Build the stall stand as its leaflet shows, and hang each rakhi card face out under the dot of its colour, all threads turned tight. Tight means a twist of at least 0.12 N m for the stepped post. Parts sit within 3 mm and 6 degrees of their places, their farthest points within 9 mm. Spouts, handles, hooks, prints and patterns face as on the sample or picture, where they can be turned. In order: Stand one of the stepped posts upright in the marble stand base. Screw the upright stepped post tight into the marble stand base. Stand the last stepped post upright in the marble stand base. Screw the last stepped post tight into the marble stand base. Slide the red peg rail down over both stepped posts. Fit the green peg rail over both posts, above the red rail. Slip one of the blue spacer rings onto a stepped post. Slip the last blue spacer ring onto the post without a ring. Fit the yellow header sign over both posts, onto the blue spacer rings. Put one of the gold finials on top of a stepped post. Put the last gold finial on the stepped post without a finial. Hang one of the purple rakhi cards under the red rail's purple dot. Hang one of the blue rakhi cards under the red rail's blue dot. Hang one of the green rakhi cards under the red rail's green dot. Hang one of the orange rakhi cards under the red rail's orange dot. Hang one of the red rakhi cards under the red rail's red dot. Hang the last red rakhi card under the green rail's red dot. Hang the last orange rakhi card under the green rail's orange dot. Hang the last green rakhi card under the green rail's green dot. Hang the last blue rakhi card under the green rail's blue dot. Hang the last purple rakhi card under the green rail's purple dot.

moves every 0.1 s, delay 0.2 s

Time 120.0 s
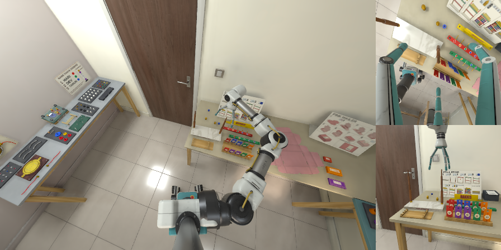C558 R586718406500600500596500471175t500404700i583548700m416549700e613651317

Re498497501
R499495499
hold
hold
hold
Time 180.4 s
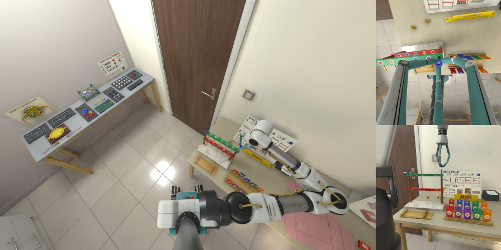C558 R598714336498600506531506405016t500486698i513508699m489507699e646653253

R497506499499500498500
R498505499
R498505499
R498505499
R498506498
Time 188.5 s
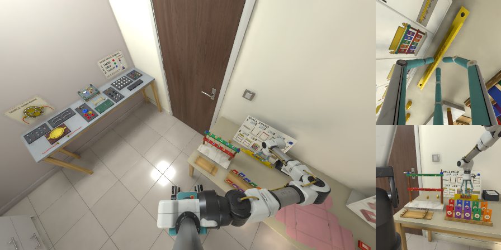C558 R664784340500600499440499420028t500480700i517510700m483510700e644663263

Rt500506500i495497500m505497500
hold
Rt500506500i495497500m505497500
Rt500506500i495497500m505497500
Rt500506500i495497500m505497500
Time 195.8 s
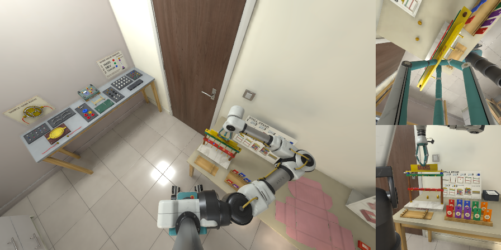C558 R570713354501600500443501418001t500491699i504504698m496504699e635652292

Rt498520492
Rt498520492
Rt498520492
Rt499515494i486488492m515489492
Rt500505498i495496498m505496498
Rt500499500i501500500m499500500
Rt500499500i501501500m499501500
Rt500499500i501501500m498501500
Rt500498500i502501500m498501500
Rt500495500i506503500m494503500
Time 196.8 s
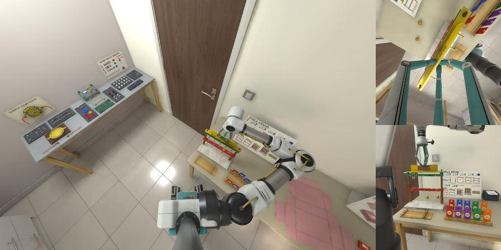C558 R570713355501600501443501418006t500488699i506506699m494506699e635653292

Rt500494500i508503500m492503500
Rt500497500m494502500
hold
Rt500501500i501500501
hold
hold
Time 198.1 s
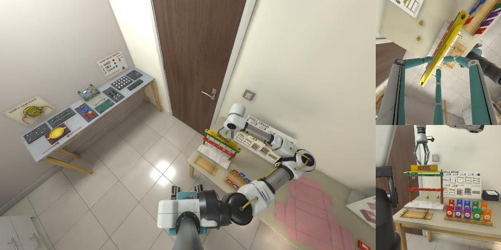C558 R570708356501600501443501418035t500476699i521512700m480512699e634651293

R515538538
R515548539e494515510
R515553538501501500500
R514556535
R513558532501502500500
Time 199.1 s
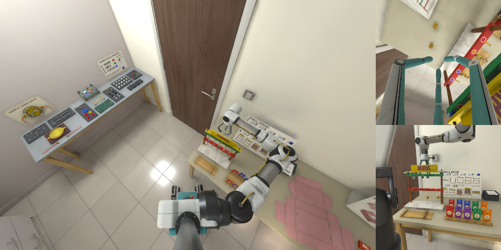C558 R581742383500600500440499420036t500475699i521512700m479512699e626663303

R505564514501502499500
R503560509
R502553506
R501540503
R500529501
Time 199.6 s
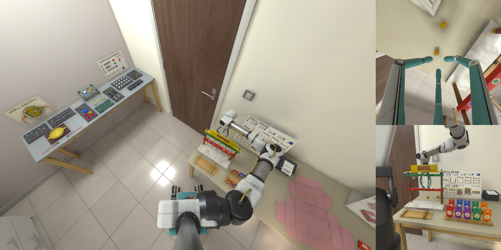C558 R584769391500600499439499421036t500475699i521512700m479512699e620673309

R499515500
R499507499
hold
hold
hold
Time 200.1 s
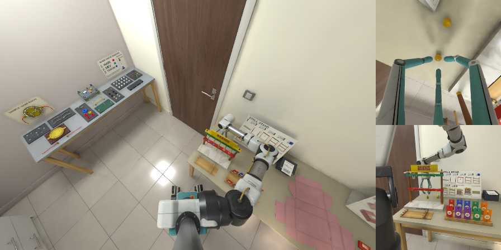C558 R585782392500600500439500421036t500475699i521512700m479512699e617679310

R500504498
R500510498500501500500
R500516498
R500518499
R500519499
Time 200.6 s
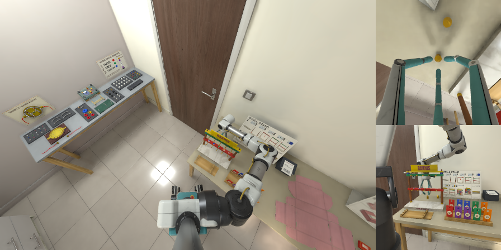C558 R585784392500600500438500421036t500475699i521512700m479512699e616680310

R499518499
R499516499
R499514498
R499509499e496502503
Re497500503
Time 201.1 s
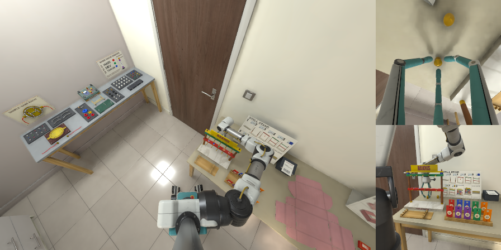C558 R585792392500600500438500421036t500475699i521512700m479512699e614684311

hold
R499498499t500503500i497498500m502498500
Rt500505500i495497500m504497500
Rt500505500
Rt500505500i495497500m504498500
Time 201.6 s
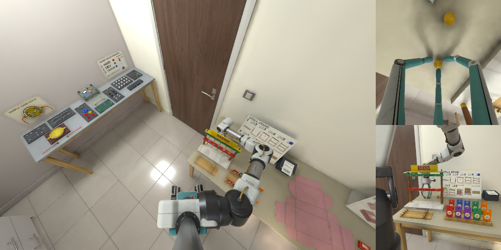C558 R585794392500600500438500421031t500478699i519511700m481511699e613684312

Rt500505500i495497500m504498500
Rt500505500i495497500m504498500
Rt500505500i495497500m504498500
Rt500501500i497498499m502499500
Rt500506498i491495496m508495497
Rt500511496i485491493m515491494
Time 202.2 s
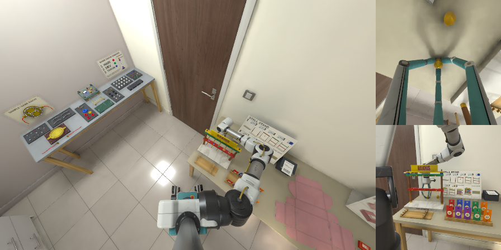C558 R585794392500600500438500421019t500485700i513508700m486508700e613684312

Rt500514494i482489492m518490492
Rt500513495i483490493
hold
Ri482491493m517489493
hold
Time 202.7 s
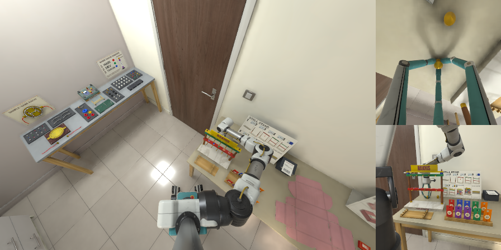C558 R585794392500600500438500421016t500487698i512506699m487509699e613684312

hold
R498489499
R497479501
R491465505i481492493m516488493
R484455509
R475445512500501500500
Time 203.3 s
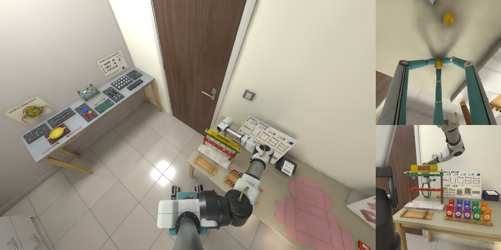C558 R585792392500600500438500421016t500486698i512506699m487508699e614683311

R469440513
R466436512500502500500e491476516
R465435510
R465435506
R464435502499501500500
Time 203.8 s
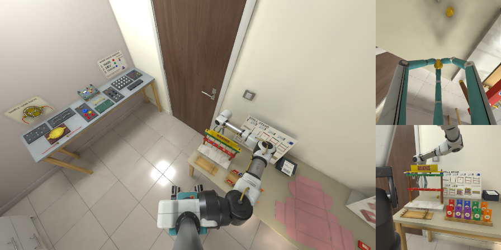C558 R574768397500600500437500422016t500486698i511507699m486508699e612673316

R465435498499502500500
R465435494e493474509
R466435489
R467435485500501500500
R468437478t500511497i482493493
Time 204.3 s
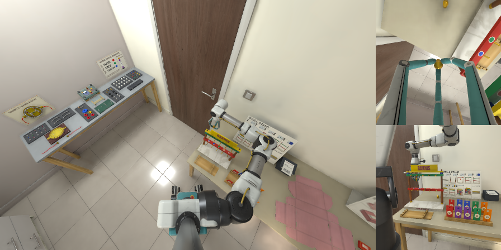C558 R561744398500600500435500424015t500486698i511507699m486508699e610665320

R469439473500502500500
R471442466
R473449461
R478464458499501500500m518490493e508483493
R482480461
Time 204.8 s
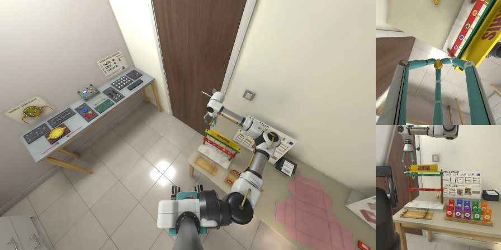C558 R548719389500600501434500425016t500486699i511507699m486507699e610655321

R489497470499501500500
R493509481
R497510491
R498506496
hold
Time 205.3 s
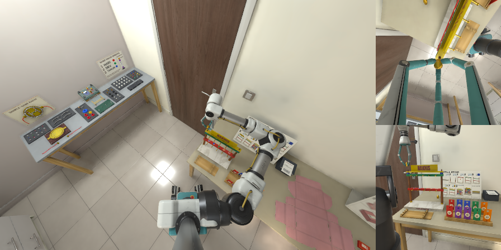C558 R542711376500600500433500426016t500486699i511507699m486508699e613652319

hold
hold
R499499499
hold
hold
R499499499
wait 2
R499501499
R500503499500500501500
R500505499500500502500
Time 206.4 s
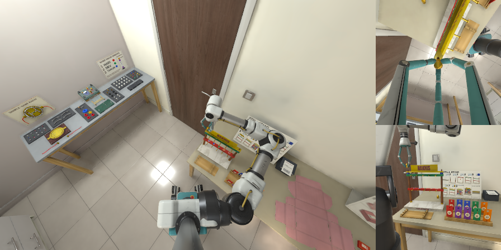C558 R542713375500600500433500426016t500486699i511507699m486508699e613652318

R500505499
R500506498500500502500
R499506498
R499506499
R499505499
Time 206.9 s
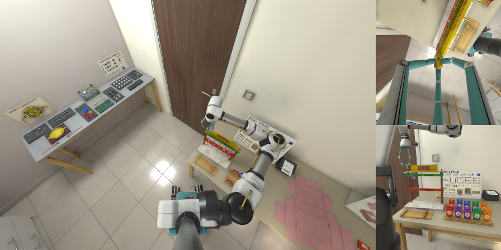C558 R542716375498600500433498426016t500486699i511507699m486508699e614654318

R499505499
R499505499
R499506499
R499506499
R499507499
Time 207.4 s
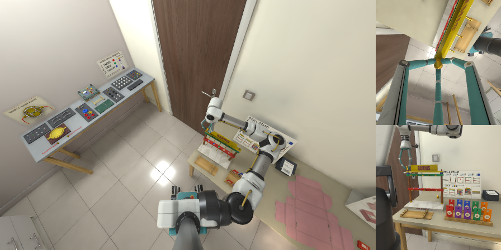C558 R542718375497600499433498426016t500486699i511507699m486508699e614655317

R499506498t499511496m519490492
hold
hold
Rt499509497i485494494m516491493
Rt500504499i494497498m507496498
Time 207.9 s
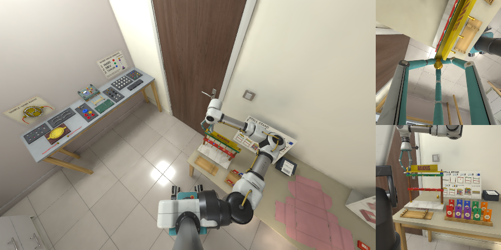C558 R542721375497600500433498426016t500487698i511507699m486508699e614657317

R499500499t500499500i501500500m500500501
Rt500499500i501501500m499501500
Rt500498500i501501500m499501500
Rt500498500i501501500m498501499
Rt500495500i504503500m496502500
Rt500493500i508504500m494503500
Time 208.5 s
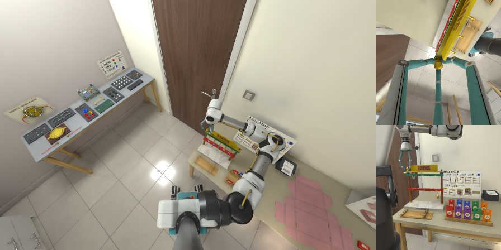C558 R542721375497600499433498426020t500484699i513508699m484509700e614657317

Rm496502500
Rt500496501
hold
hold
R499491499
R499481499
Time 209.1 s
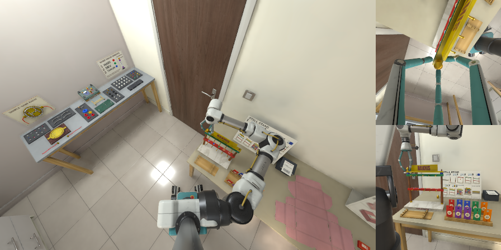C558 R542721375497600500433498426036t500476700i521512700m479512699e614657317

R499468499
R501460499500501500500
R509463500500502500500
R519473501500503500500
R532493502500505499500e516496485
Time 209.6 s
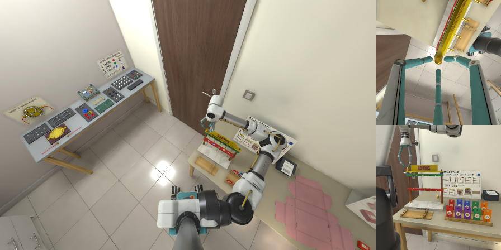C558 R543712375497600500433498426036t500476700i521512700m479512699e614654317

R541511503500506499500e521503480
R546528503500507499500e524509476
R548538504500508500500
R548544504500508499500
R547546504500508499500
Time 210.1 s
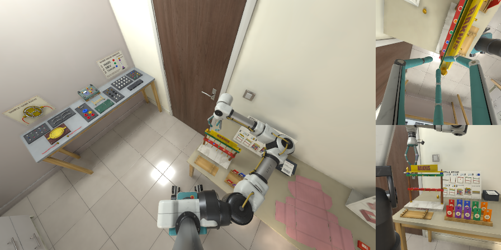C558 R557713377498600500427498432036t500476700i521512699m479512699e620652312

R545548503500508499500
R544550503501509499500
R543551503501509499500
R542551503501509499500
R541552503500508499500
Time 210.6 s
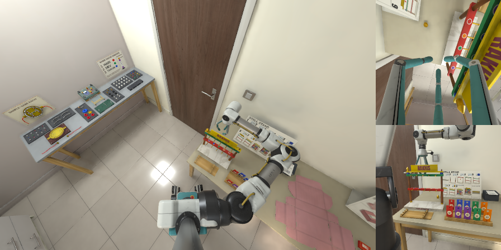C558 R577733379498600500419498441036t500476700i521512699m479512699e628659303

R540552503500508499500e505514490
R539553503500508499500e503513493
R539554503501509499500
R537555503501509499500
R535554503501508499500
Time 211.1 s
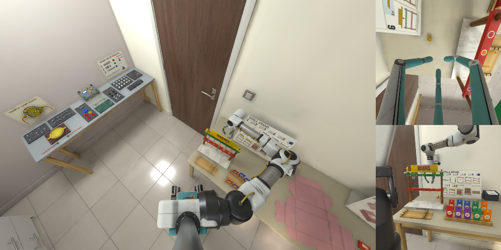C558 R594755381499600499413499451036t500476700i521512699m479512699e630666298

R530550502501507499500
R525545501500506499500
R517535500
R510525500501503500500
R504514500
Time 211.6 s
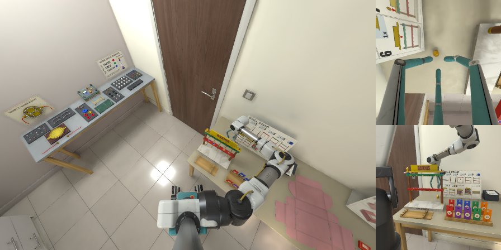C558 R607777382500600499408499461036t500476700i521512699m479512699e629673297

R502506499
hold
hold
hold
hold
hold
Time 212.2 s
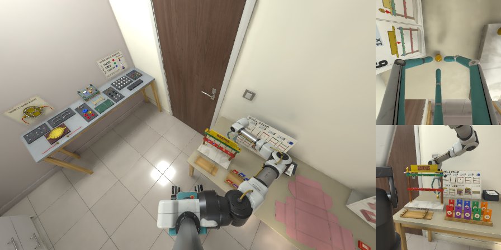C558 R609782382499600500407500463036t500476700i521512699m479512699e628676298

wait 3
R498503498
R498510498499500499500
R498516498
R498518499
R498518499e493507506
R499517499
R500515499
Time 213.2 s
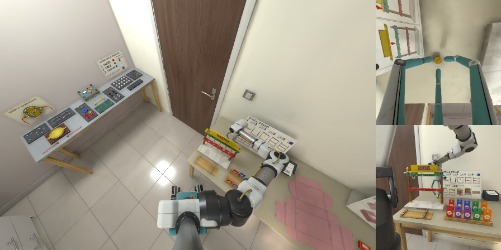C558 R609787382500600499407500463036t500476700i521512699m479512699e627678299

R499514499
hold
R499504498
hold
Rt500503500i498499500m502499500
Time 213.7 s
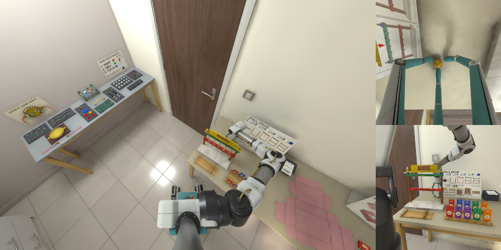C558 R609794382500600499407500462036t500476700i521512699m479512699e624680300

Rt500505500i496498500m504498500
R499498499t500505500
Rt500505500i496498500m504498500
Rt500505500i496497500m504498500
Rt500505500i496497500m504498500
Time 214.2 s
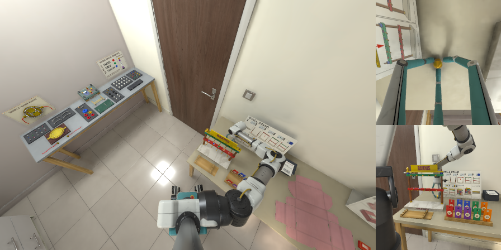C558 R609794382500600499407500463026t500481700i517510699m483510699e625681300

Rt500505500i496497500m504498500
Rt500502500i496498500m504497500
Rt500504498i495498498m504497498
Rt500509497i489494496m510493496
Rt500514495i483491493m516490493
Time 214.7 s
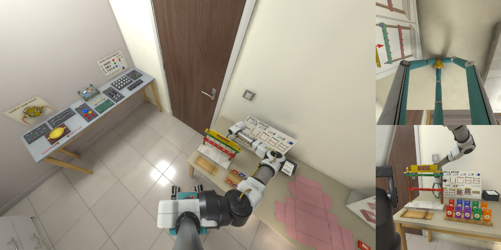C558 R609794382500600499407500463018t500486700i514508700m486508700e625681300

Rt500514495i483490493m518490493
hold
hold
R499490499t500511496m517489493
R500480498500499500500t500507498i488494496m512491495
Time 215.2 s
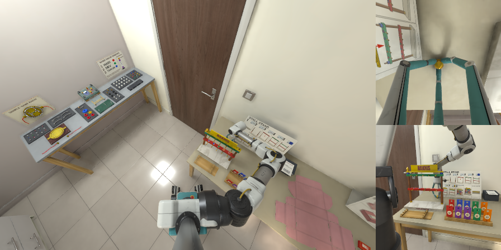C558 R609794382500600499407500463015t500488699i512507699m487509699e625681300

R502465495501496500500
R506455490500493500500i488495496
R510445484500490500500
R514440479500488500500
R516438473500486500500
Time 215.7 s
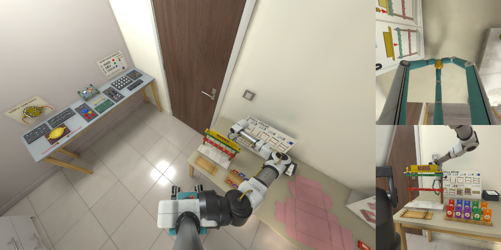C558 R611783380500600500409500458016t500487699i512507699m486508699e628677297

R516439469500486500500e523471465
R514439466500486500500t500509497i487494495m515491494
R511440464499486500500
R507440462499485501500t500510497i486493495
R504440462499485500500t500511496i484492494m517490493
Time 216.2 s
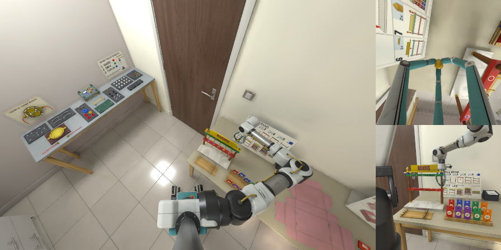C558 R618756368501600501420501440016t500487699i512507699m486508699e640663280

R498441461499485500500t500512496i483492493m518489493
R493442460499485500500
R486443460499486500500m518489492
R480445460499486500500
R473447462499486500500
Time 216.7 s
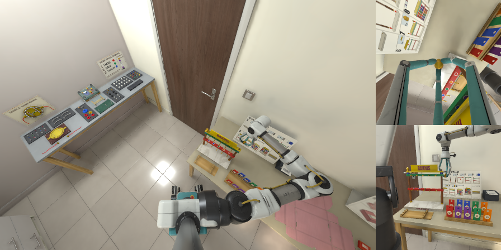C558 R617735354500600500433501425015t500488699i512507699m487508699e644657267

R467452463499486501500
R463460468499487501500
R462470473499489500500
R468484480499492500500
R476495487
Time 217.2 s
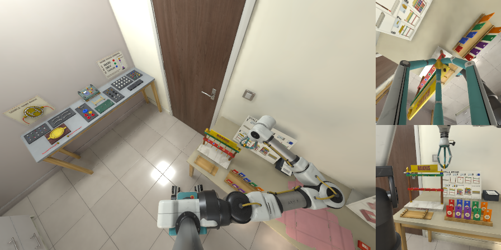C558 R606715340500600500449500414015t500488699i512507699m487508699e646654258

R486501493
R493501496500499501500
hold
hold
R499499499i482493493m518490493
